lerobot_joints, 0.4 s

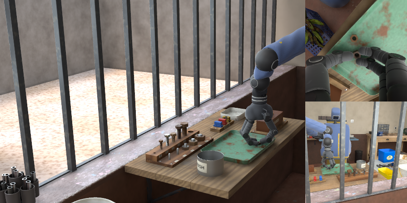R joints 119 21 -113 115 -68 19 122, 658 -8 6, 0 0 -100, 50 87 0, 8, tips 0 -18 158, 15 15 160, -15 10 160. Torso joints 511. Base. Camera -481 1351 684, 78 -57 -27, -60 -80 -4
{"j1.pos": 118.9, "j2.pos": 20.9, "j3.pos": -113.5, "j4.pos": 114.9, "j5.pos": -67.6, "j6.pos": 19.0, "j7.pos": 122.0, "grip.pos": 5, "thumb_x.pos": 0.0, "thumb_y.pos": -18.0, "thumb_z.pos": 158.5, "index_x.pos": 15.2, "index_y.pos": 15.3, "index_z.pos": 159.9, "middle_x.pos": -15.2, "middle_y.pos": 10.3, "middle_z.pos": 159.9, "t1.pos": 511.2, "forward.pos": 0.0, "left.pos": 0.0, "turn_left.pos": 0.0}

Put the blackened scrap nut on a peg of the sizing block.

{"j1.pos": 120.5, "j2.pos": 14.3, "j3.pos": -112.3, "j4.pos": 108.0, "j5.pos": -68.0, "j6.pos": 23.2, "j7.pos": 110.1, "grip.pos": 0, "thumb_x.pos": 0.0, "thumb_y.pos": -15.8, "thumb_z.pos": 158.0, "index_x.pos": 15.2, "index_y.pos": 13.3, "index_z.pos": 158.5, "middle_x.pos": -15.2, "middle_y.pos": 8.9, "middle_z.pos": 158.7, "t1.pos": 511.3, "forward.pos": -0.1, "left.pos": -0.1, "turn_left.pos": 0.0}
